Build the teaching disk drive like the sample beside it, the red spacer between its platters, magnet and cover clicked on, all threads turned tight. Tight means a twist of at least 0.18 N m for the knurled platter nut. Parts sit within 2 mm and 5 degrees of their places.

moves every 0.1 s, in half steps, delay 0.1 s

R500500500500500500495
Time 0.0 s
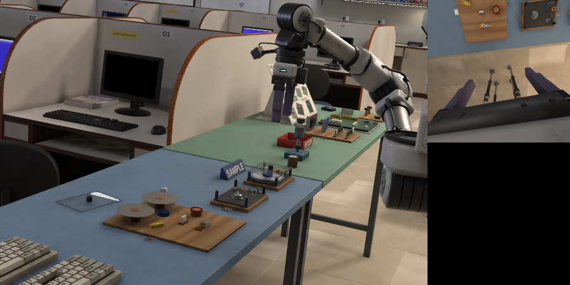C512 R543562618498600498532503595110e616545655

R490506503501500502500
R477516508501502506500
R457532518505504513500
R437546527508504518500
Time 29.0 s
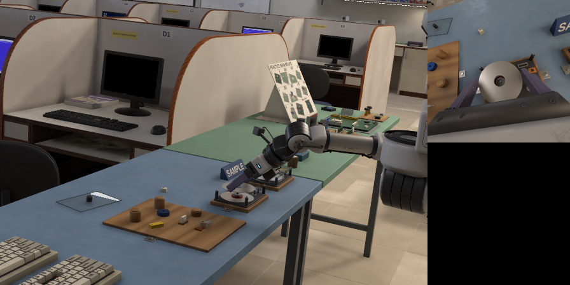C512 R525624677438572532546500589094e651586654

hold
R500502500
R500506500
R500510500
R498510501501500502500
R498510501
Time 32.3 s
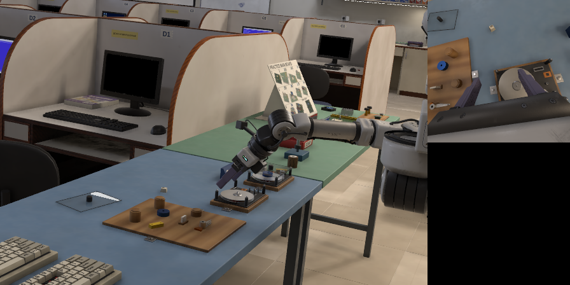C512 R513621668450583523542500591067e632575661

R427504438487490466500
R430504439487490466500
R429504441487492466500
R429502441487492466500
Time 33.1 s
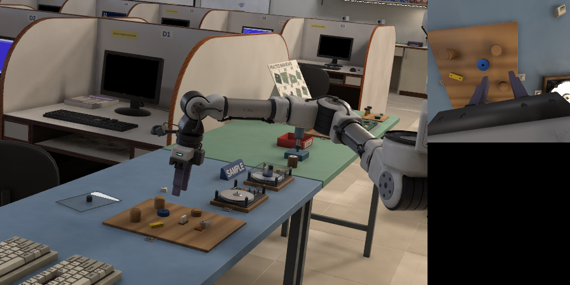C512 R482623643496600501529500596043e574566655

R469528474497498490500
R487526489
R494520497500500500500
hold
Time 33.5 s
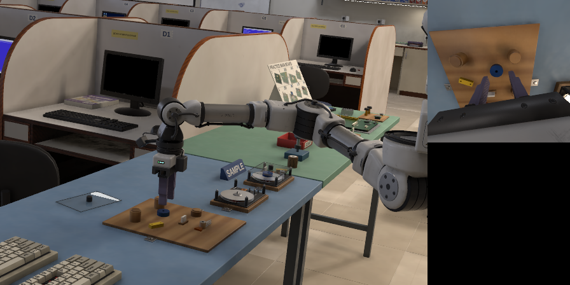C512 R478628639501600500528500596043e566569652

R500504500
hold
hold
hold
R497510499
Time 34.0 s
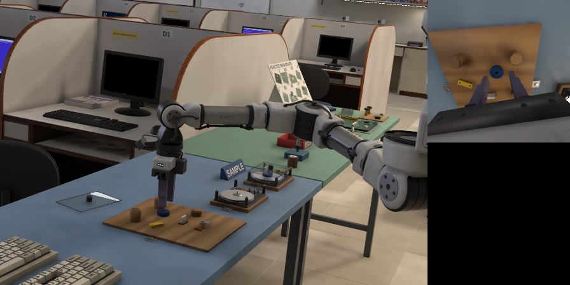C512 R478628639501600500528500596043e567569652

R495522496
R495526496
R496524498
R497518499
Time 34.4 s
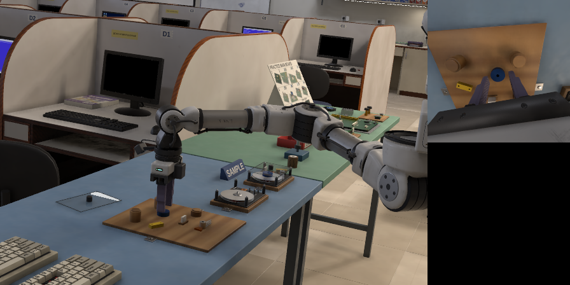C512 R477633638501600500528500596043e566571652

R499514498
hold
R500502500
R501500502500500500484
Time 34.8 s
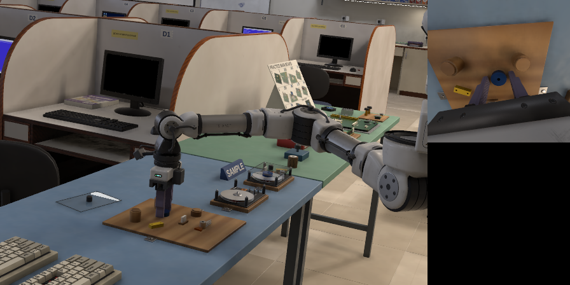C512 R477635638501600500528500596043e565572652

hold
R500500500
hold
hold
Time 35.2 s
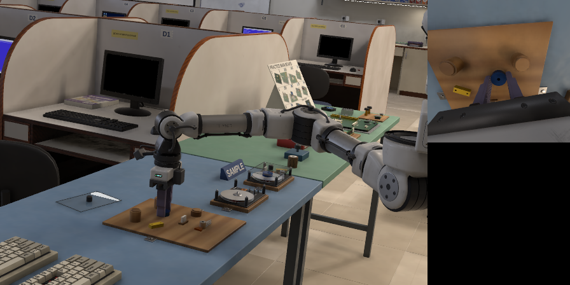C512 R477635638501600500528500596031e565572652

hold
R500500500500500500495
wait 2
R500482500
R501462502
R512444509500494500500
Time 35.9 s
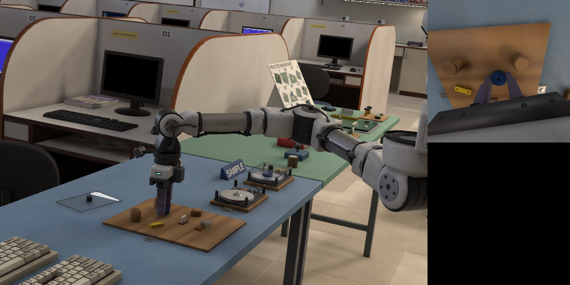C512 R477631638501600500528500596031e566570652

R528436521499488498500
R551452540500470500500
R569478555500454500500
R577494562499446498500
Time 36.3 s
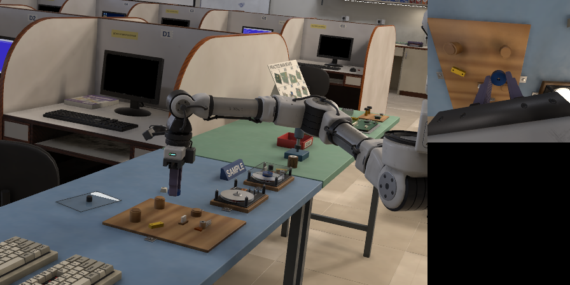C512 R487622646500600500506500600031e576566656

R578498564499444498500
R578500564500444500500
R580500563500444500500
R580500563499444498500
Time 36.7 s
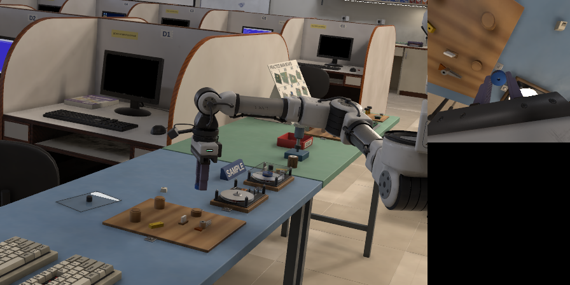C512 R504621660500600500465500594031e594567661

R578500564499444498500
R576502560499446498500
R571502556499450498500
R554508543500464500500
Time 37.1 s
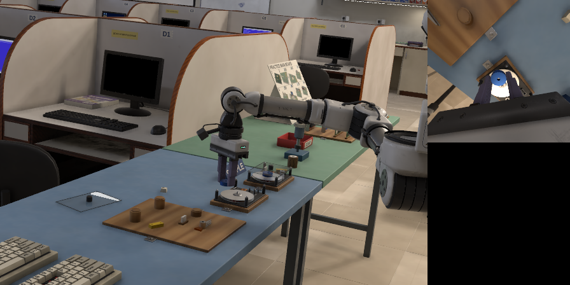C512 R521622673501600499431501572031e610569663

R535516528500480500500
R518520515
R506516506502498499500
R500508500
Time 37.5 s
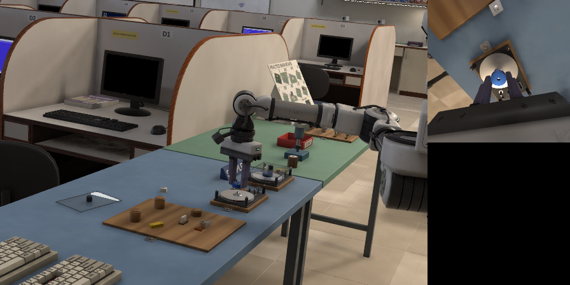C512 R526625677501600500425501566031e614571663

hold
hold
hold
R500504500
R501508502498500501500
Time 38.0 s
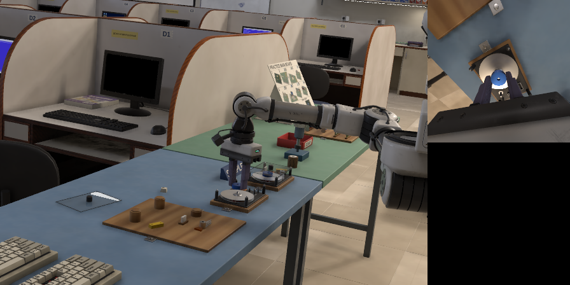C512 R526626677501600500425501566031e614572663

R503510501
R503510501
R500510500
R500510500
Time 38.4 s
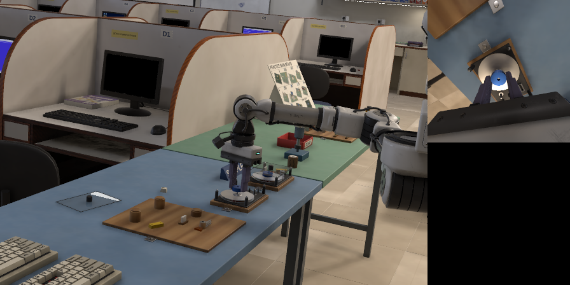C512 R526628677501600499425501566031e615573663

R500510500
R500510500
R500510500e501516502
R500508500e503510501
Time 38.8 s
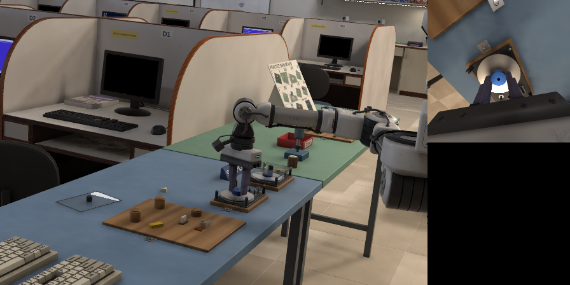C512 R526630677501600500425501566031e615575664

R500500500e502494499
hold
hold
hold
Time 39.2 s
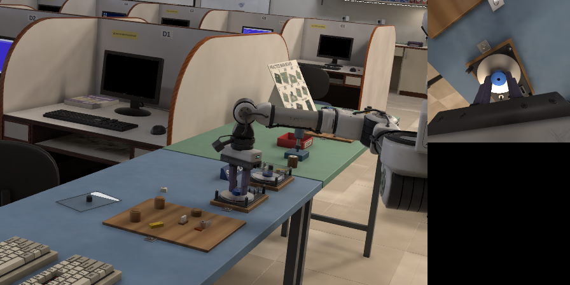C512 R526630677501600500425501566031e615574663

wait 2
R500500500500526500500
R500500500500558500492
R500500500500584500500
R500500500500600500500
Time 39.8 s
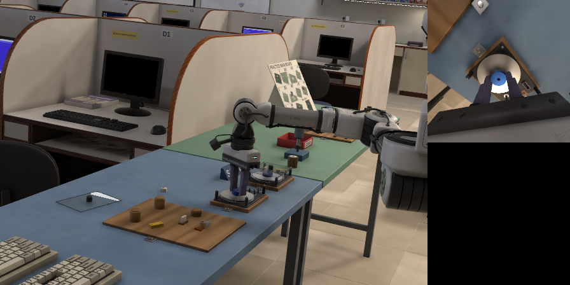C512 R526630677501600499454501589031e615573663

R500500500500608500500
R498500501500610500500
R498500501500610500500
R498500501500610500500
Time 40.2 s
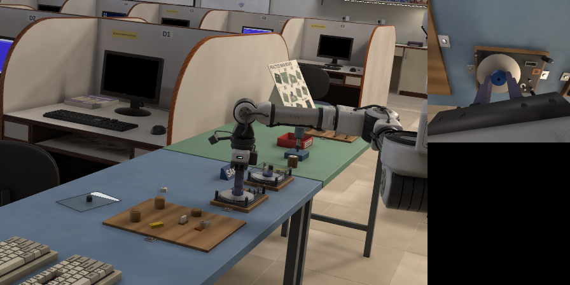C512 R527630677500600499533501594031e615570663

R498500501502610499500
R498500501502608499500e499490498
R498500501500610500500
R498500501502610499500
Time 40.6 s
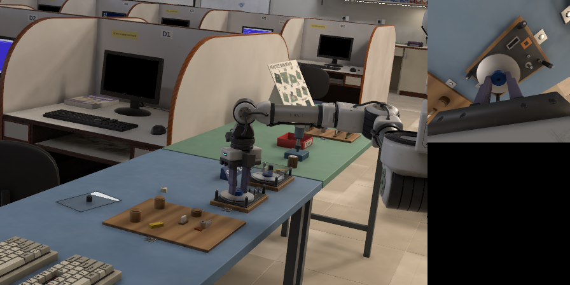C512 R526630677500600499592500540031e615567662

R498500501502610499500
R498500501503610501500
R501500502502610499500
R500500500500610500500
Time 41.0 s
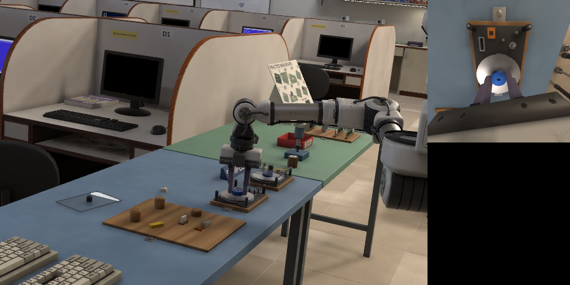C512 R526630677500600499592499460031e614563662

R500500500500610500500
R500500500500606500500
R500500500500590500500e498486497
R500500500500572500510
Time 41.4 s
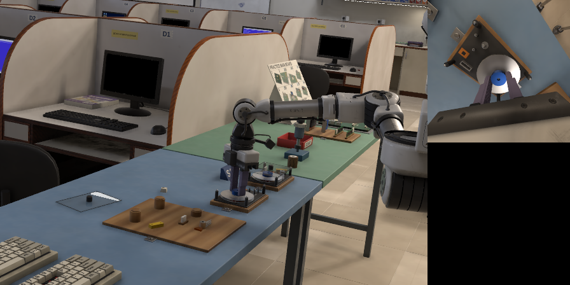C512 R526630677500600499538499408031e614559661

R500500500500542500507
hold
hold
hold
